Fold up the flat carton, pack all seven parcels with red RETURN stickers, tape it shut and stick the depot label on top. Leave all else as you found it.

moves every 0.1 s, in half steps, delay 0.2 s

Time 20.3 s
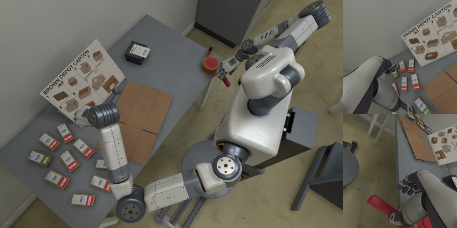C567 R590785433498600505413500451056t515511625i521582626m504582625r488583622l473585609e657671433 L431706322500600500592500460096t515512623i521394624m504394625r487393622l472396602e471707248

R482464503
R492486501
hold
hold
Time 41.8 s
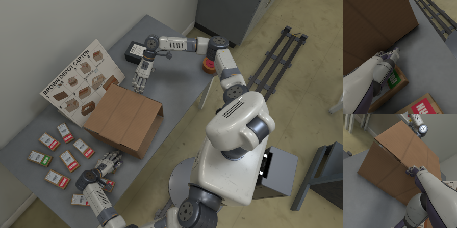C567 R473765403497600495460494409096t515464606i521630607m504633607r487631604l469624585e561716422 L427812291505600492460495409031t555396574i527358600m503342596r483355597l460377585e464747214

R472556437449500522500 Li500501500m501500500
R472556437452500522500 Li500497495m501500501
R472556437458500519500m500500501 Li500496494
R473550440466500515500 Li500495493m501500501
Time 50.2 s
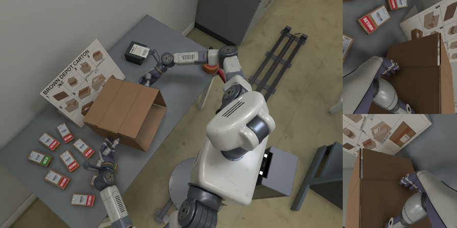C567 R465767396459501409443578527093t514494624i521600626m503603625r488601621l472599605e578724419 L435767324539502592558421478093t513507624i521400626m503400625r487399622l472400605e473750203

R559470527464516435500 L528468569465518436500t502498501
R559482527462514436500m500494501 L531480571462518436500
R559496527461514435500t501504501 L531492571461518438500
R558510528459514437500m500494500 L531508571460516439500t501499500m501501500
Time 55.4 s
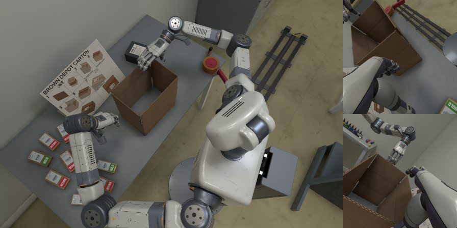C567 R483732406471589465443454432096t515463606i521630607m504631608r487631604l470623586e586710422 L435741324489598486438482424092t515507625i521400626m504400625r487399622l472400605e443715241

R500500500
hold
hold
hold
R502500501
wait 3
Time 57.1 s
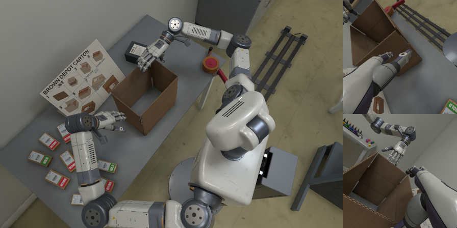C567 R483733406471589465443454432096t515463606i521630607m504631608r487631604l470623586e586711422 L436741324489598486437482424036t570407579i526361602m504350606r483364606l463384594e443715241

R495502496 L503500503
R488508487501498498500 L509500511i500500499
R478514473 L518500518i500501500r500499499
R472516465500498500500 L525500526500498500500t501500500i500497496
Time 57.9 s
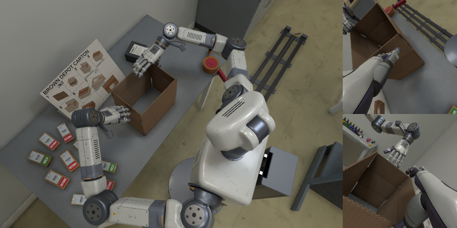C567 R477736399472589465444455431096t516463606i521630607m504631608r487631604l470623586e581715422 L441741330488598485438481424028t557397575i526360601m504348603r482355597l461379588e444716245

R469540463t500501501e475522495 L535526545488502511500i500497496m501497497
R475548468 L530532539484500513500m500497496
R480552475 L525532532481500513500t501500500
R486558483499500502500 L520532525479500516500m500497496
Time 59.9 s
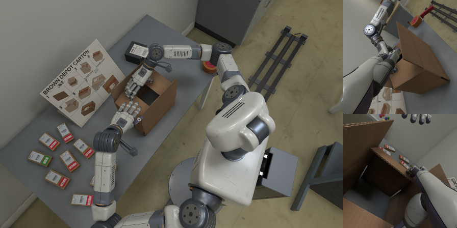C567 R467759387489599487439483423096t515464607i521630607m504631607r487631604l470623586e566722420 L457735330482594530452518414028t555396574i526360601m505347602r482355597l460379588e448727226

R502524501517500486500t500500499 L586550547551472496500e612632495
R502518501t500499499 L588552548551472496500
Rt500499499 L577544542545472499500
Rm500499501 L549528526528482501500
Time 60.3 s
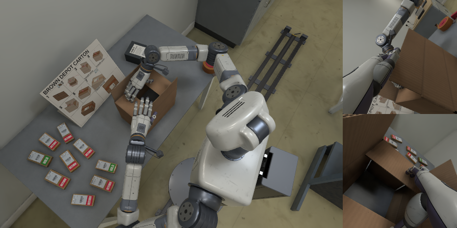C567 R467762387497600498438497422096t515464607i521629607m504630608r487631604l470623585e562722420 L474743339476579556470549418028t555396574i526360601m505347602r482355597l460379588e464749220

hold
Rm501499502
hold
hold
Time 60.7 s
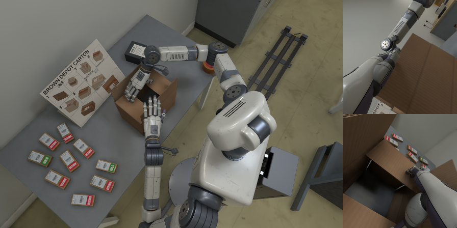C567 R468762387498600499438498422096t515464606i521629607m504631608r487631604l470623585e561722420 L482747344470569566479563425028t555396574i526360601m505347602r482355597l460379588e486766221

hold
L500500503
R503508503500500497500
hold
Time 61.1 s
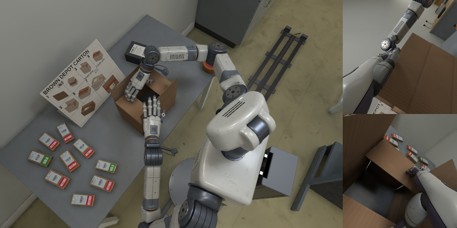C567 R467762387498600499438498422096t515463606i521629607m504630609r487631604l470624585e561722420 L482747344470569566479562425028t555396574i526360601m505347602r482355597l460379588e486766221

Rm500499500
hold
hold
L499514502
L499526502
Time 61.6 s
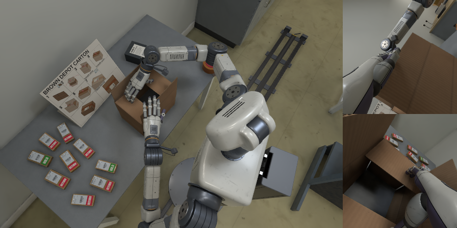C567 R467762387498600499438498422096t515463606i521629607m504630608r487631604l470624585e561722420 L482747344470569566479562425028t555396574i526360601m505347602r482355597l460379588e486766221

L497536500
Rm500500501 L497534500
L494528500498498499500
L492522503
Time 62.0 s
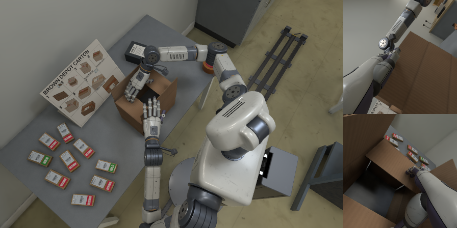C567 R467762387498600499438498422096t515463606i521629607m504630608r487631604l470624585e561722420 L481751344470569566479563425028t555396574i526359601m505347602r482355597l460379588e487766220

L488514508497500497500
Rm501499501 L483512514494500495500m500502503
L476512519491500492500l500499498
L472514521491500489500m500504505
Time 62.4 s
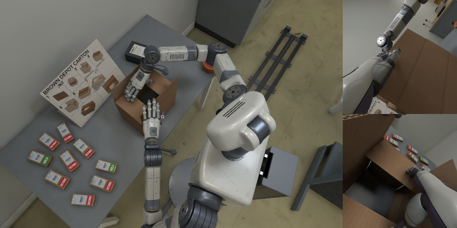C567 R468762387498600499438498422096t515464606i521629607m503631608r487631604l470624585e561722420 L480755345470569566479563425030t555396574i526359601m504344598r482355597l460378586e488766219

L471518522489500488500i500501500l500499498
L469520524488498487500i501497496m500505506
L472524523486498486500m500506507l500499498
L471524522485500484500i500496494m501507508l500499497
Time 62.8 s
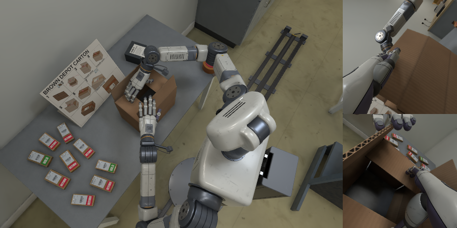C567 R467762387498600499438498422096t514464606i521629607m503631608r487631604l470624585e561722420 L476755348474573564482561423030t555396574i526360601m504344598r482355597l460377586e483764222

L475526520485500484500i500496495l500499497
Rm502499501 L477526517485498484500i499497495m501507508l500499497
Rt502500500 L485520511488498490500i498497495m501507508l500499496
Li498497495l500498495
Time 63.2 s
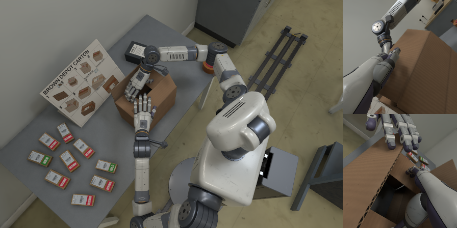C567 R467762387498600499438498422096t514464606i521629607m504630608r487631604l470624585e561722420 L472759352481579558487557419030t555396574i528358600m504345600r482355597l460377586e478762227

Li498497495l500499497
Rm502499500 Li498498495l500501502
Li498498495m501507507l500500501
R503488505t501500499 Li499499497l500501502
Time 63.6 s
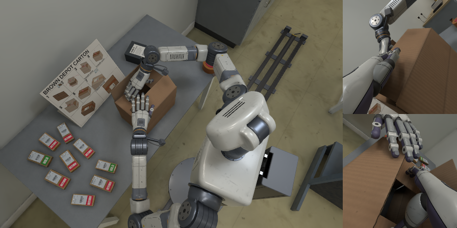C567 R467762387498600499437498422096t515464606i521629607m504631608r487631604l470624585e561722420 L470760353484582555489554417030t555396574i527357598m504346601r482355597l460376582e476761229

R504450511m501499501 L497508503495500496500i501500501m501507507
R510420522 L497510503m500507508l500501501
R520412535t501499500m499500501e515458516 L495510503494500498500i501502503
R536426547t500499501m499500500 L496510502493498496500
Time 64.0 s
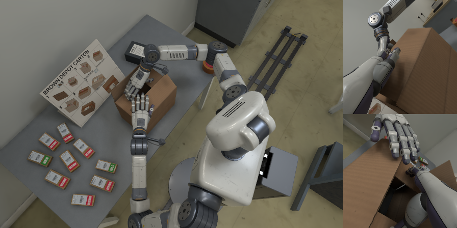C567 R468758388499600499438498422096t515464606i521629607m505630608r487631604l470624585e561721420 L470760353485582555490554417030t555396574i526355594m505347602r482355597l460377584e476761229

R553442558 L495512503491498495500m500506507
R568462556501500498500t499500500 L495516503490498494500
R579480543503500497500 L493518505488500492500
R586498526504500495500 L492522503483500489500m500505506
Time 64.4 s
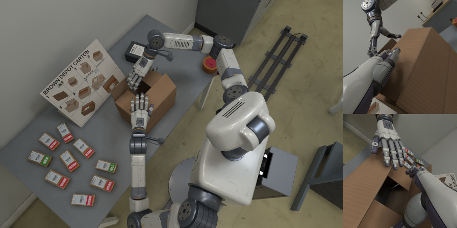C567 R474743396499600499438498422096t515463607i521629607m505630609r487631604l470624585e566713423 L470761353486583553491553415029t555396574i527357597m505347602r482355597l460378585e475761230

R588508514505500494500 L492526503479500487500m500505505
R590514508505500494500 L493528502478498486500
R589516507505500494500 L494530500478498486500
R577522505505500494500 L496534499478500486500m500504504
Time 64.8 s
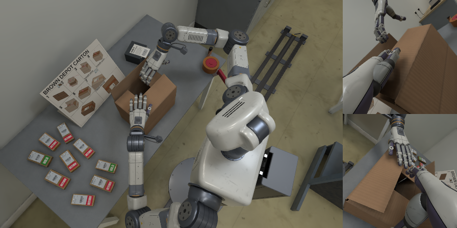C567 R491741402501600502438502422096t515464606i521629607m505630608r487631604l470624585e583705424 L468764354492588547494546412030t555396574i527357597m505347602r482355597l460378585e473759233

R556532503 L497536497479500487500
R533544502503500497500 L497530497484500491500m500502501
R514552502 L497520497
R502552501 Lm500502501
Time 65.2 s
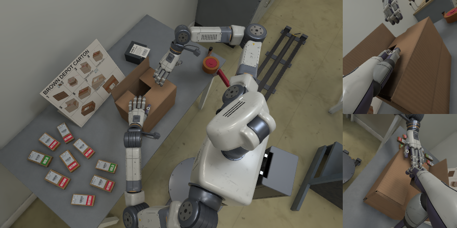C567 R506745404504600505438507422096t515464606i521629607m505630608r487631604l470624585e598694421 L468769354499594535498535406028t555396574i527357597m504351607r482355597l460378585e471757236

R497548503 Lm500502501
R497540503 Lm499501500
R499530502 Li499501502m499501499
R497520500 Lm499500498
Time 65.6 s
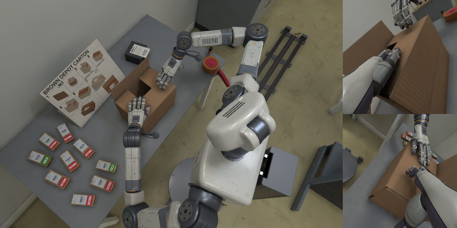C567 R508755404505600506438508422096t515464606i521629607m505630608r487631604l470624585e599693421 L468770353500594534499534406029t555396574i527356596m505348604r482355597l460378585e471757236

R500514500m499501501 Lm499499497
Lm499498496
Lm499498495
Rm499499502 Li500503503m499497494
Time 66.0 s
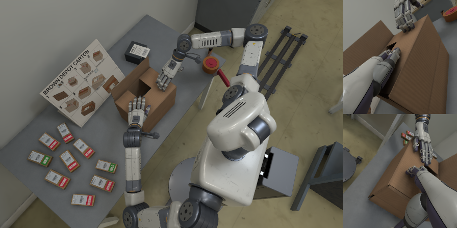C567 R508758404503600505437506422096t515464606i521629607m505630607r487631604l470624585e598694421 L468770353500594534499534406030t555396574i526355595m504347603r482355597l460378585e471757236

Rm499498502 L499508502m499497494
Rm499497503 L499484502493500496500m499497493
Ri500501499 L498450499489498491500i501504505m500497493
Rm499496503 L494420500489498488500m500499497
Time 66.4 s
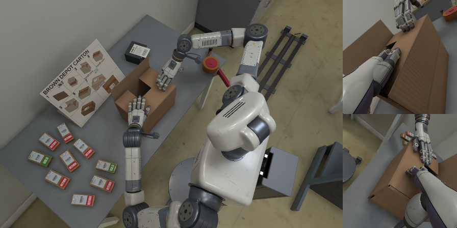C567 R508758404503600504437505422096t515464606i521629607m504633607r487631604l470624585e599694421 L468771353501594533499533406032t555396574i526354594m504344599r482355597l460378585e471757236

L489408501490500487500i501500500m501502503
Rm499495504 L481406507490500484500i500499498
L470402514490498481500m501502504
Rm499495504 L462408520488498480500m500503504
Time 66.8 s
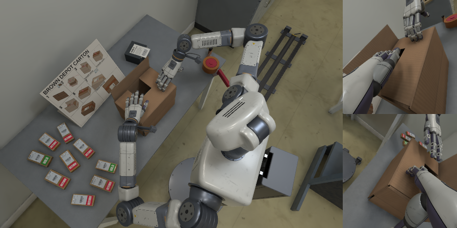C567 R508758404503600504438505422096t515464606i521630606m504632607r487631604l470624585e599694421 L467756353508596527502527404031t555396574i527358598m504343597r482355597l460378585e465752241

Rm499495504 L454416524488500477500
Rm499494504 L448440527488500477500
Rm499494505 L444462531490498478500
Rm499493505 L444486531490498481500
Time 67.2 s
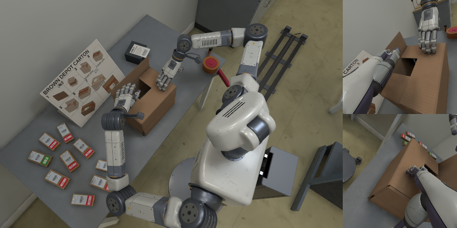C567 R508758404503600504438505422096t515464606i521630606m504632607r487631604l470624585e599694421 L460738356522596520506519402029t555396574i527357597m504347601r482355597l460378585e457741252

L447498528490498481500
R500510503504500495500 L459514523493500486500
Ri500499501 L476528513495500493500
Rm499493505 L490536505
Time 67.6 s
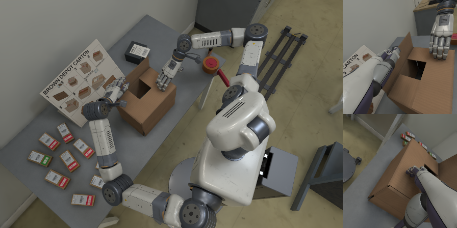C567 R508758403502600504438505422096t515464606i521630606m504632607r487631604l470624585e599694421 L450735361535593513509511401029t555396574i527357597m504347602r482355597l460378585e454732261

Rm499492505 L499540502
L504536498502498501500
L508528494503498503500
Rm499492505 L516522487503500505500m500501502
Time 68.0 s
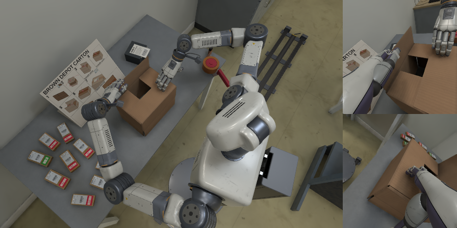C567 R508758404502600504438504422096t515464606i521629607m504631608r487631604l470624585e599694421 L449742362536592512509510401029t555396574i527357597m504347601r482355597l460378585e455733262

L524520481505500507500m500501502
L531522476505500510500m500501502
Rm499491505 L535528472505502510500m500504505
L535534472507502511500
